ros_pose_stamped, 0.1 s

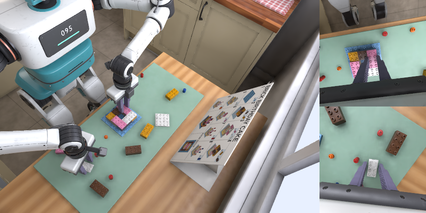R 434 -266 29, 0 0 -100, 28 -96 0, 40. L 386 13 52, 0 0 -100, 7 100 0, 25. Base. Camera 723 -365 866, -22 50 -84, 82 56 12
right_pose: {position: {x: 0.4338, y: -0.2657, z: 0.0293}, orientation: {x: -0.990, y: -0.139, z: -0.002, w: 0.000}}
right_gripper: {position: 0.0395}
left_pose: {position: {x: 0.3859, y: 0.0131, z: 0.0518}, orientation: {x: 0.036, y: 0.999, z: -0.001, w: 0.002}}
left_gripper: {position: 0.0246}
base: {forward: 0.0000, left: 0.0000, turn_left: 0.000}

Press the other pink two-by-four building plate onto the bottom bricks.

right_pose: {position: {x: 0.4350, y: -0.2658, z: 0.0269}, orientation: {x: -0.990, y: -0.139, z: 0.000, w: 0.001}}
left_pose: {position: {x: 0.3859, y: 0.0131, z: 0.0498}, orientation: {x: 0.036, y: 0.999, z: -0.001, w: -0.001}}
left_gripper: {position: 0.0000}
base: {forward: 0.0000, left: -0.0001, turn_left: 0.000}
